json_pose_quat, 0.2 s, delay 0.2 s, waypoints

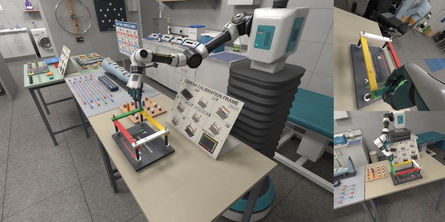R 627 -343 1001, -1 -3 -100, 71 70 -3, 9, tips 16 36 125, 22 62 123, 4 58 121, -10 40 66, -21 39 59. Base. Camera 1019 501 1466, -48 -71 -52, -81 58 -4
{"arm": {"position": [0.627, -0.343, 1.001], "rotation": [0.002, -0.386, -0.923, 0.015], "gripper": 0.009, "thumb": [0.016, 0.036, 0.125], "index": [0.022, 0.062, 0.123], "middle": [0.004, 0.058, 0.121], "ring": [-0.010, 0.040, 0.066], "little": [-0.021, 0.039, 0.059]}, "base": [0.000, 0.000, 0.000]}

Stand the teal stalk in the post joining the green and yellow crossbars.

{"arm": {"position": [0.628, -0.343, 1.002], "gripper": 0.039, "thumb": [0.016, 0.017, 0.124], "index": [0.023, 0.079, 0.125], "middle": [0.005, 0.075, 0.123]}, "base": [0.000, -0.001, 0.000]}
